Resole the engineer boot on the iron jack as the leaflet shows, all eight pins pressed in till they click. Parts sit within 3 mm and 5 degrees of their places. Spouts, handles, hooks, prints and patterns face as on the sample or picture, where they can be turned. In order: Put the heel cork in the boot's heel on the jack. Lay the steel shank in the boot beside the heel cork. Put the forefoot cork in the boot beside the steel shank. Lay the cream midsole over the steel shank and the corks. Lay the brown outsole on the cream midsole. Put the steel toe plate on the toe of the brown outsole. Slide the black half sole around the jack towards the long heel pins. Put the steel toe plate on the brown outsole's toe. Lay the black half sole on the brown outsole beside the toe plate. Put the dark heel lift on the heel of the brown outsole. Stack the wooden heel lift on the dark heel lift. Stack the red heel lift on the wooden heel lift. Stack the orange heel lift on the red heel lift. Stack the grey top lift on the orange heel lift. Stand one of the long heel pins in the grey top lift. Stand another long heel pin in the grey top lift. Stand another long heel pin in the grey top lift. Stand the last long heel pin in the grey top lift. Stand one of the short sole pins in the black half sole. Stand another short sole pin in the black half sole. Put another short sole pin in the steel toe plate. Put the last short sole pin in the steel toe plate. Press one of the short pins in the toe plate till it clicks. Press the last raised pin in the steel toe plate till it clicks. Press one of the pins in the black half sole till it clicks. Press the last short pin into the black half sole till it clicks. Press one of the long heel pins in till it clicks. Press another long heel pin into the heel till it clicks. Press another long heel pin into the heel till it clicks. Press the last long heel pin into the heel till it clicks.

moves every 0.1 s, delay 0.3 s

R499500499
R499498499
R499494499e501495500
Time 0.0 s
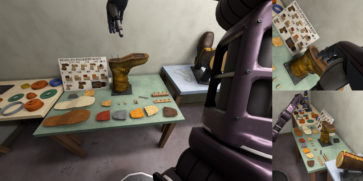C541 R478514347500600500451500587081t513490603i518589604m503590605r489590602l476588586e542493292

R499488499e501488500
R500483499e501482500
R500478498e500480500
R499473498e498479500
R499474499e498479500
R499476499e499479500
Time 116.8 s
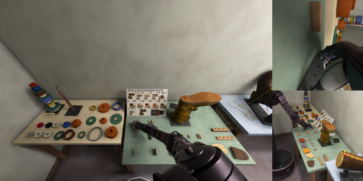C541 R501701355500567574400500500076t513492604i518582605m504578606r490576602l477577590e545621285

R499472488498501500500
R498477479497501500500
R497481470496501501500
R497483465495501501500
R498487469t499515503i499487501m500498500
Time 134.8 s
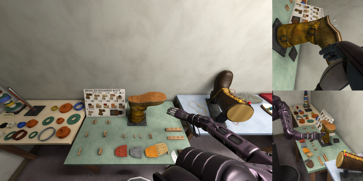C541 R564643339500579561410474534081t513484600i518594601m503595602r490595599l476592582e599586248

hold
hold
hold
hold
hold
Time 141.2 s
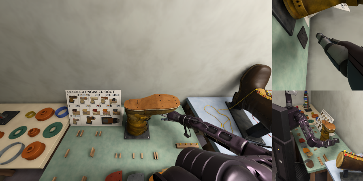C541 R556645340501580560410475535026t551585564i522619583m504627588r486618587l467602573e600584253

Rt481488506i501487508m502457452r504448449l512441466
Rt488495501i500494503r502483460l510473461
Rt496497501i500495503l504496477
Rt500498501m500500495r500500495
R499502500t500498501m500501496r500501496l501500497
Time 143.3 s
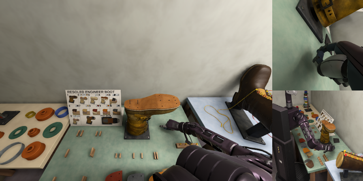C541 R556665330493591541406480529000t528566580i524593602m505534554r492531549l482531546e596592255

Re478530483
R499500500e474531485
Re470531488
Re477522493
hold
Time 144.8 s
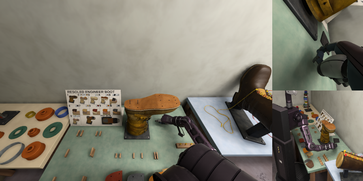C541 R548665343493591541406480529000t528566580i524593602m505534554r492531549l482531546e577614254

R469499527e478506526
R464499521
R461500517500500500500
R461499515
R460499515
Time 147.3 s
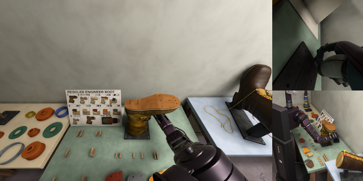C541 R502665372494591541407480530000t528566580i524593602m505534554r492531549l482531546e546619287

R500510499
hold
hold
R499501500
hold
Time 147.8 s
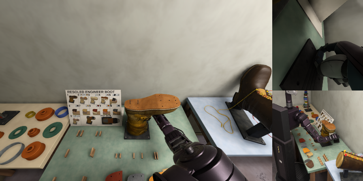C541 R502670372494591541407480530000t528566580i524593602m505534554r492531549l482531546e544619288

hold
R504500498500500500500i501499500
R511500495i501500500
R517501493i501499500
R520501491i500497500
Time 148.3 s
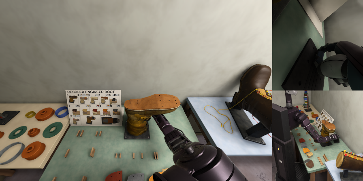C541 R502670373493591541407480530000t528566580i524593602m505534554r492531549l482531546e544619288

R520500491i500496501
R520500491
R519500491
R519501492
R519501492
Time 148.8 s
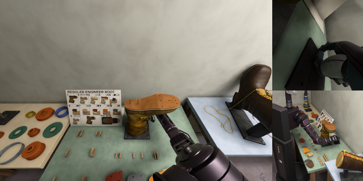C541 R511671369493591541407480530000t528566580i524595601m505534554r492531549l482531546e550619284

R517501492
R513501494i501495502
hold
hold
hold
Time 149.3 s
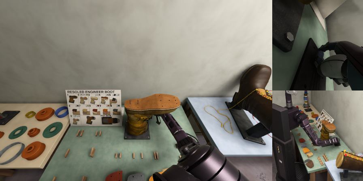C541 R520671365493591541407479530000t528566580i524596600m505534554r492531549l482531546e557619279

R502500501i500493503
R506500503
R512501502i500492503
R517501496i499491503
R521501492i499490504
R522501490
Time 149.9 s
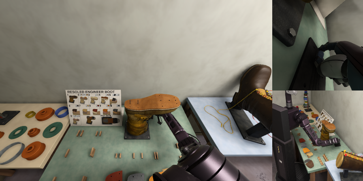C541 R522671365493591541407479530000t528566580i525596600m505534554r492531549l482531546e559619279

R521501489i500490504
R521501489i500490503
R521501490
R520502490
R514502492i500490503
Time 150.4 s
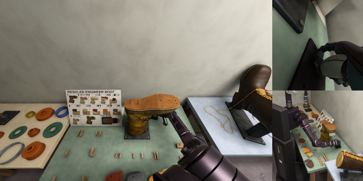C541 R532671362493591542407479530000t528566580i524594601m505534554r492531549l482531546e564618276

R507502496
Ri501490503
hold
Ri501490503
R501502501
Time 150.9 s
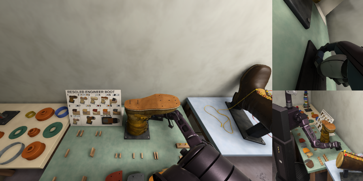C541 R540670358493591542407479530000t528566580i523593602m505534554r492531549l482531546e568616272

R505500508
R509498517499499499500
R511497524499499498500i499490503
R511498526
R508502518i498494501
R503507508i498495501
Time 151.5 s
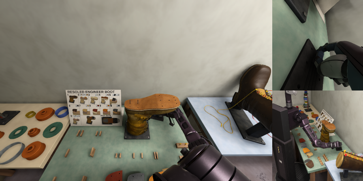C541 R542670363492591541407479529000t528566580i526589603m505534554r492531549l482531546e568615276

R500507502i498496501
Ri498495501
Ri499496501
hold
hold
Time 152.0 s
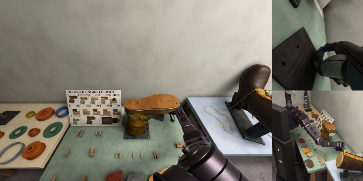C541 R545670369492591541406479528000t528566580i524589603m505534554r492531549l482531546e564612285

R501504496
R506503489i501496502
R511502483
R513501480i502496502
R513501479i503495502
R513501478
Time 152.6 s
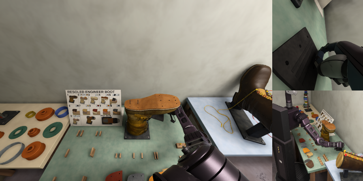C541 R547670367493591541406480529000t528566580i522592602m505534554r492531549l482531546e566613283

R512501479i503494502
R511501480i503494502
R509502485
R504502491i503494501
hold
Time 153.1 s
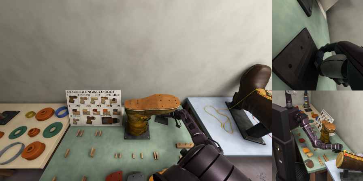C541 R553670357493591541406480529000t528566580i523593602m505534554r492531549l482531546e573613273

Ri503494502
Ri503493502
R500501498
R503497501i503492502
R507493504
R512495508
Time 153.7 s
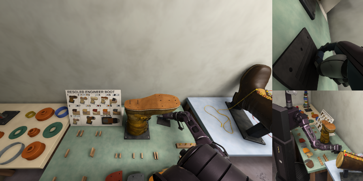C541 R556670354493591541407480529000t528566580i524594601m505534554r492531549l482531546e575613269

R513500510i500498501
R508505507i498504499
R503507503
Ri498503499
R499504500i498501500
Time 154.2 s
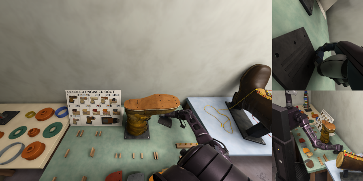C541 R560669356493591541406480529000t528566580i527587603m505534554r492531549l482531546e575611273

Ri498500501
hold
hold
hold
Ri499498500
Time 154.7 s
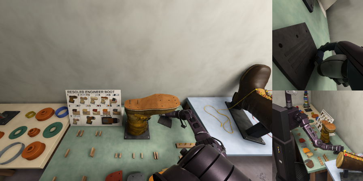C541 R561671357493591541406480528000t528566580i524594601m505534554r492531549l482531546e574611275

R498501501
hold
Ri500498501
Ri500498501
hold
Ri500497501
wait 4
Ri500497502
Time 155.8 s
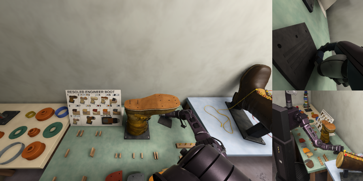C541 R561670357493591541406480528000t528566580i524593601m505534554r492531549l482531546e574611275

hold
R499501500i500496502
hold
Ri500496501
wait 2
R501501496i500497501
R503501490
R505501484
R507501481i501496501
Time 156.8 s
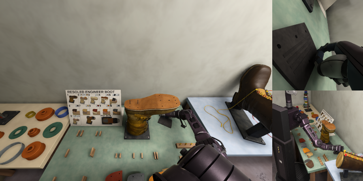C541 R561670357493591541406480529000t528566580i524593602m505534554r492531549l482531546e574611275

R507501479i502496501
R507501479
R507501479
R507501480i503496501
R506501481
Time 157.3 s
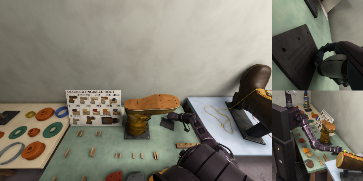C541 R564670349494591541406480529000t528566580i523593602m505534554r492531549l482531546e578611267

R506501482
R504501486i502495502
Ri502495502
hold
hold
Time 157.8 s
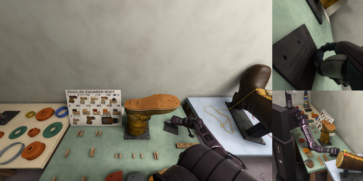C541 R568670340493591541406480529000t528566580i524593601m505534554r492531549l482531546e581610259

R505497497
R513493494i503495502
R525493490
R535497487500500500500i500501500
R541499485i498503499
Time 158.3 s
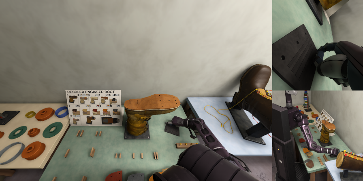C541 R570670339493591541406480529000t528566580i525591603m505534554r492531549l482531546e582610257

R542500485i498503499
R536501487
R527503490
R521508492
R516512494500499505500
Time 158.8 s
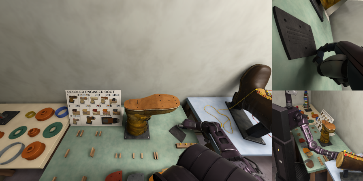C541 R588668332493591541406480529000t528566580i525592603m505534554r492531549l482531546e586606257

hold
R501501502502498503500 B500500500
R502501501501499502500i502493503 B500500500
Ri502492503
Ri503490504
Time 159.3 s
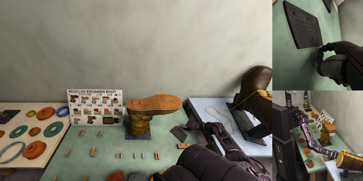C541 R597670330508593536407495535000t528566580i521601598m505534554r492531549l482531546e591603255

R499502500502499506500i503489504
R499503499i503490504
R499503499i502491504
R498502499i502491503
Ri501490504
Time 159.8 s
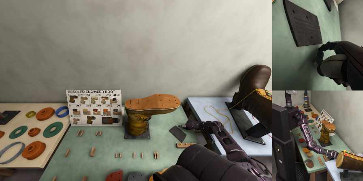C541 R596669331509593537407495536000t528566580i524597599m505534554r492531549l482531546e590602255

R497501499i501489504
R497501499
R497500499i500491503
R494501499
R488501498
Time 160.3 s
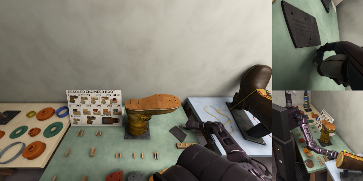C541 R595668331506593537407492536000t528566580i525592602m505534554r492531549l482531546e589602254

R485502497i500494501
R485502496i502499500
R488502497i503501499
hold
Ri503503499
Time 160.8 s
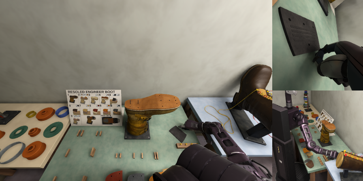C541 R591668330504593538407490535000t528566580i522583605m505534554r492531549l482531546e589603252

Ri502502500
Ri502503500
R497499500i502503499
R496491500i502504499
R493481499i501504499
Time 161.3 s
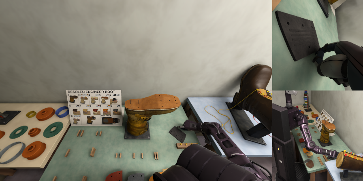C541 R589668329504593538407490535000t528566580i524586604m505534554r492531549l482531546e589603250

R489470494i499504499
R486466489
R483466486
R483470486
R486479489e502493484
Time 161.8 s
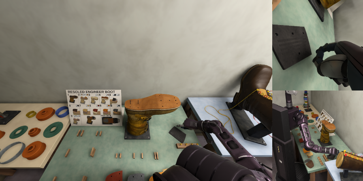C541 R586659327505593537407491535000t528566580i525591603m505534554r492531549l482531546e592599246

R491486492e498501489
R495493497e497504495
R498498499
hold
hold
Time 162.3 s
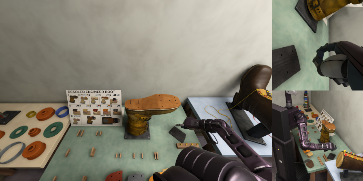C541 R580647322505593537407491535000t528566580i525592602m505534554r492531549l482531546e594592236

hold
hold
R499500501
R498500502
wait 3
B499502500
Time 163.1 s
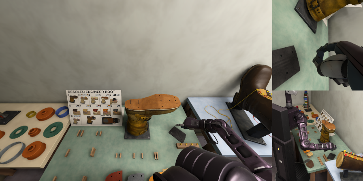C541 R580647322505593537407491535000t528566580i525592602m505534554r492531549l482531546e594593236

B494510500
B486523500
B479536499
B475544499
B475544499
B478538500
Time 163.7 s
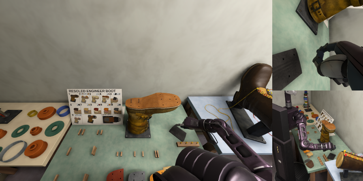C541 R579648321505593537407491535000t528566580i525592602m505534554r492531549l482531546e593593234

B484527500
B492512500
hold
hold
hold
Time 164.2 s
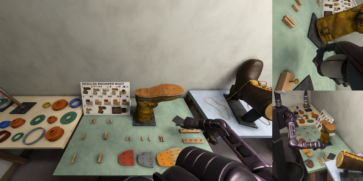C541 R580647323505593538407491535000t528566580i525592602m505534554r492531549l482531546e595593238

hold
hold
hold
hold
hold
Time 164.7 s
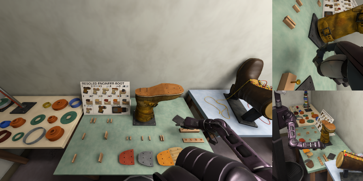C541 R579647322505593537407491535000t528566580i525592602m505534554r492531549l482531546e594593236

hold
R499498500
R499495500e500495501
R499488500e500488501
R499481500e500482501
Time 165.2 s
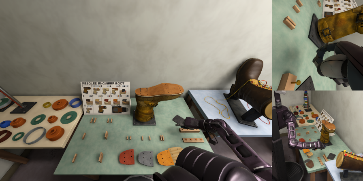C541 R579647322505593537407491535000t528566580i525592602m505534554r492531549l482531546e594593236

R498475500e501478500
R498474500e501477500
R499476500e500478501
R499478500e500478501
R499478500e500478501
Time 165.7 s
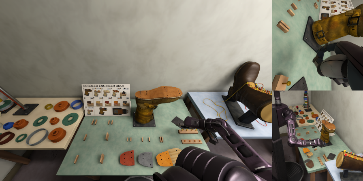C541 R579646322505593537407491535000t528566580i525592602m505534554r492531549l482531546e594594236

R499479500e500479501
R499479500e500480501
R499479500e500480501
R499479500e500480501
R499479501e500480501
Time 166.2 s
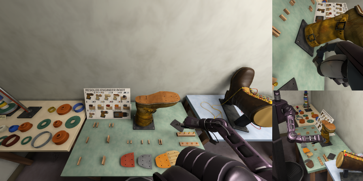C541 R579646322505593537407491535000t528566580i525592602m505534554r492531549l482531546e595593236

R498480501e500480501
R498480500e499480501
R499484500e498482501
R499490500e498488502
hold
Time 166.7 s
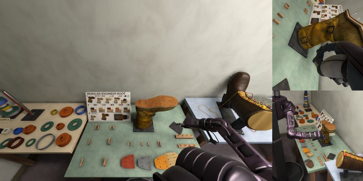C541 R579646322505593537407491535000t528566580i525592602m505534554r492531549l482531546e595593236

hold
hold
hold
hold
R498500500
